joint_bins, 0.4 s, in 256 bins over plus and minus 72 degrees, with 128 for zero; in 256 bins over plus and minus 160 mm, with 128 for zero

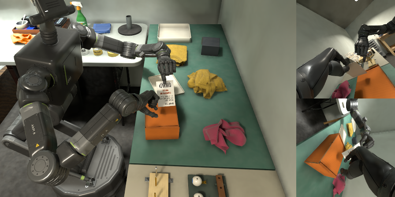R joints 70 57 -49 114 92 -59 -61, 513 -158 933, 60 13 -79, -15 99 5, 12, tips 15 27 124, 15 66 125, 6 43 74, -10 40 66, -21 39 59. L joints 59 31 -41 96 115 -41 -51, 539 -14 976, 19 -78 -59, -14 58 -81, 0, tips 15 -42 124, 17 -53 125, 7 -45 63, -10 -43 56, -22 -42 51. Torso joints 192. Base. Camera 606 -821 1609, -13 73 -67, 99 15 -3

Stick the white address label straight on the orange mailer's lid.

128 128 128 128 128 128 128 33 128 128 128 128 128 128 128 128 128 128 128 128 128 128 128 131 121 123 126 126 128 127 1 128 128 128 128 128 128 128 128 128 128 128 128 128 128 128 128 128 128 128
